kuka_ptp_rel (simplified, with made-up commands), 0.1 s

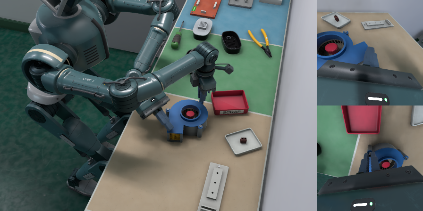R joints 98 12 -91 66 -83 94 -161, 546 -44 83, -1 0 -100, 57 -82 0, 8. L joints 103 -9 -112 97 -150 63 105, 470 -204 71, 76 -45 -47, -51 -86 0, 0. Torso joints 255. Base. Camera 688 -933 1062, -22 62 -76, 95 31 -2

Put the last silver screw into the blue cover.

R: GRIP(5.3)
L: PTP_REL {A1 -0.04, A2 -0.07, A3 -0.01, A4 -0.10, A5 -0.01, A6 -0.01, A7 -0.01}
